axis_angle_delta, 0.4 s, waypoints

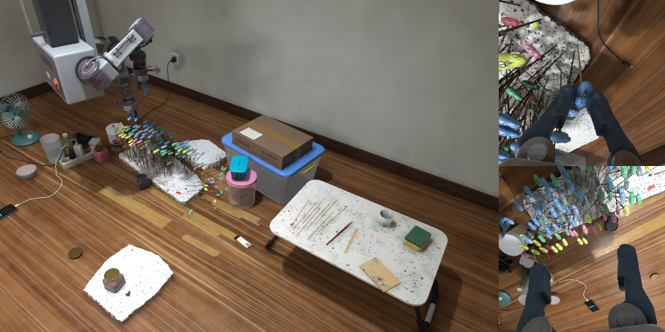R 312 -3 492, 0 0 -100, 0 -100 0, 72. L 343 260 210, 11 -10 -99, 87 49 5, 12. Base. Camera -386 -1649 1306, 52 61 -60, 77 -64 2

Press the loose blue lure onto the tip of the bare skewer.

right position: -0.1 -0.1 0.0
left position: -0.2 -0.2 0.0; rotation: -0.97 0.25 0.00 0.5; gripper: 2.8
